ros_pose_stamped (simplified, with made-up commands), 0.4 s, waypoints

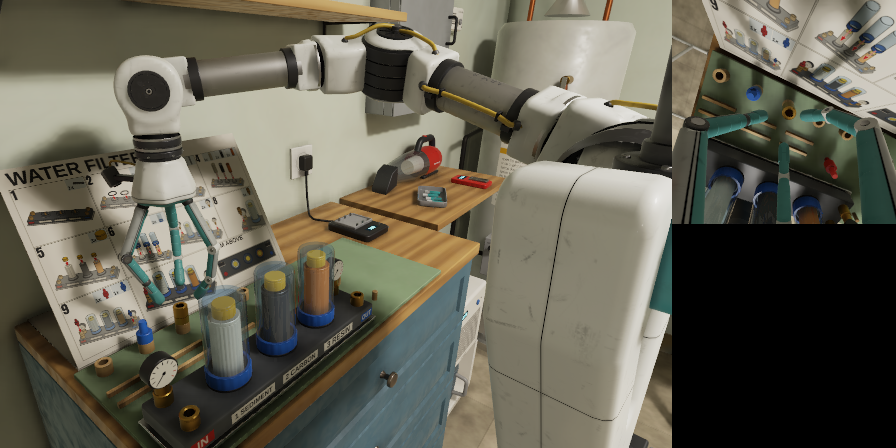R 527 132 92, -1 -1 -100, 6 -100 1, 48, tips 0 -30 200, 26 15 199, -26 15 200. Base. Camera -37 363 433, 66 -65 -38, -70 -71 2
pose: {position: {x: 0.5270, y: 0.1321, z: 0.0916}, orientation: {x: 1.000, y: 0.029, z: -0.003, w: 0.004}}
gripper: {position: 0.0480}
thumb: {thumb_x: 0.0000, thumb_y: -0.0304, thumb_z: 0.1995}
index: {index_x: 0.0264, index_y: 0.0153, index_z: 0.1993}
middle: {middle_x: -0.0263, middle_y: 0.0151, middle_z: 0.1996}
base: {forward: 0.0000, left: 0.0000, turn_left: 0.000}

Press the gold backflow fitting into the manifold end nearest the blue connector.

pose: {position: {x: 0.5373, y: 0.1264, z: 0.0808}, orientation: {x: 1.000, y: 0.026, z: -0.001, w: 0.001}}
gripper: {position: 0.0474}
thumb: {thumb_x: 0.0000, thumb_y: -0.0303, thumb_z: 0.1996}
index: {index_x: 0.0269, index_y: 0.0149, index_z: 0.1992}
middle: {middle_x: -0.0257, middle_y: 0.0143, middle_z: 0.1988}
base: {forward: 0.0001, left: -0.0001, turn_left: 0.000}
